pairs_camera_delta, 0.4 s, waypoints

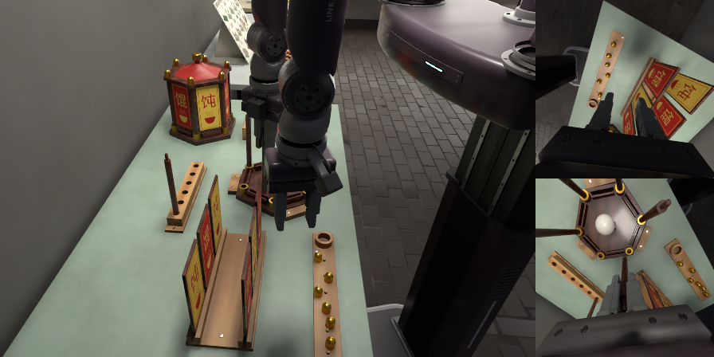R -5 -79 855, -2 81 59, 82 35 -45, 13. L 44 64 617, -2 81 59, -99 8 -14, 40. Base. Camera 646, 1 -81 -59

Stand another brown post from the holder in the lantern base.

R: position x=+21 y=+14 z=+11 rotation rx=-0.1 ry=+0.0 rz=-0.2 grip=-13 | L: position x=+0 y=+0 z=+0 | base forward=+0 left=+0 turn_left=+0.0
